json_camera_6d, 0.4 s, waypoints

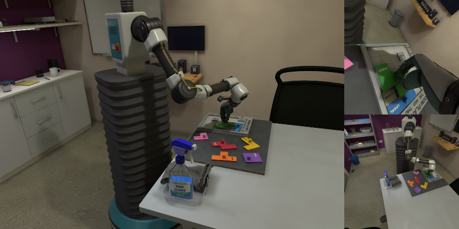R 307 32 1445, 3 92 39, -29 -36 89, 7, tips 15 36 124, 24 58 126, 6 57 125, -10 43 56, -22 41 51. Base. Camera 664, -5 -92 -38
{"arm": {"position": [0.307, 0.032, 1.445], "rotation": [-0.956, 0.135, -0.259, -0.291, -0.362, 0.885], "gripper": 0.007, "thumb": [0.015, 0.036, 0.124], "index": [0.024, 0.058, 0.126], "middle": [0.006, 0.057, 0.125], "ring": [-0.010, 0.043, 0.056], "little": [-0.022, 0.041, 0.051]}, "base": [0.000, 0.000, 0.000]}

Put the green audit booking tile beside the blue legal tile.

{"arm": {"position": [0.307, 0.035, 1.445], "rotation": [-0.955, 0.140, -0.260, -0.294, -0.361, 0.885], "gripper": 0.000, "thumb": [0.016, 0.045, 0.122], "index": [0.023, 0.053, 0.124], "middle": [0.006, 0.053, 0.123], "ring": [-0.010, 0.043, 0.055], "little": [-0.021, 0.041, 0.051]}, "base": [0.000, 0.000, 0.000]}
